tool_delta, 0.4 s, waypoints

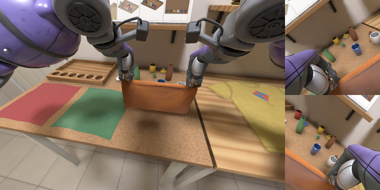R 153 190 261, 0 100 0, 15 0 99, 0, tips 14 48 122, 18 56 126, 4 55 124, -12 50 122. L -50 189 293, 0 100 0, -15 0 -99, 0, tips 15 -48 121, 24 -55 125, 5 -56 124, -12 -51 122. Base. Head 8 42. Camera 362, 0 67 74, 100 0 0

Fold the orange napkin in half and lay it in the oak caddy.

R500500500500500500500t505523488i501480492m501493497r500500500 L499500500t503478488i495517492m500508496r500500500 B511542500
